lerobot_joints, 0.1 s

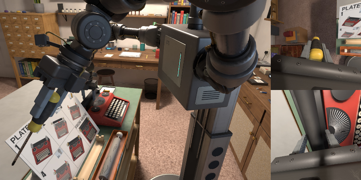R joints 95 46 -121 96 -62 0 70, 512 -376 902, 1 0 -100, -94 34 0, 56. L joints 141 38 -125 119 -71 -2 126, 565 320 1245, 56 15 -82, -48 -74 -47, 29. Torso joints 805. Base. Camera 437 704 1472, -19 -88 -44, -98 20 2
{"right_j1.pos": 94.8, "right_j2.pos": 45.6, "right_j3.pos": -121.5, "right_j4.pos": 96.4, "right_j5.pos": -61.6, "right_j6.pos": 0.1, "right_j7.pos": 70.1, "right_grip.pos": 51, "left_j1.pos": 141.3, "left_j2.pos": 37.5, "left_j3.pos": -125.2, "left_j4.pos": 118.6, "left_j5.pos": -70.5, "left_j6.pos": -1.5, "left_j7.pos": 125.7, "left_grip.pos": 26, "t1.pos": 805.2, "forward.pos": 0.0, "left.pos": 0.0, "turn_left.pos": 0.0}

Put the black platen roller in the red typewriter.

{"right_j1.pos": 95.0, "right_j2.pos": 45.6, "right_j3.pos": -121.4, "right_j4.pos": 96.6, "right_j5.pos": -61.7, "right_j6.pos": 0.1, "right_j7.pos": 70.2, "right_grip.pos": 51, "left_j1.pos": 141.4, "left_j2.pos": 37.5, "left_j3.pos": -125.2, "left_j4.pos": 118.6, "left_j5.pos": -70.6, "left_j6.pos": -1.5, "left_j7.pos": 125.7, "left_grip.pos": 0, "t1.pos": 805.2, "forward.pos": 0.0, "left.pos": 0.0, "turn_left.pos": 0.0}
